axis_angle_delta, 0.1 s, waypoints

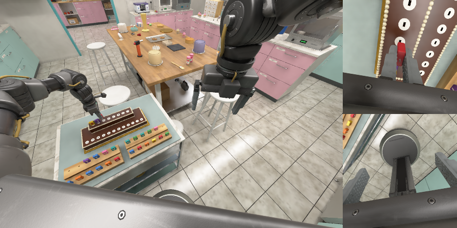R 377 -86 499, 0 0 -100, 0 -100 0, 110. L 541 549 153, 0 0 -100, -79 -62 1, 11. Camera 126 11 749, 64 9 -77, 13 -99 0

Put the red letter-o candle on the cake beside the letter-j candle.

right position: 0.0 0.0 0.0
left position: 0.0 -0.1 -2.2; rotation: 0.25 -0.84 0.49 0.6; gripper: 0.0
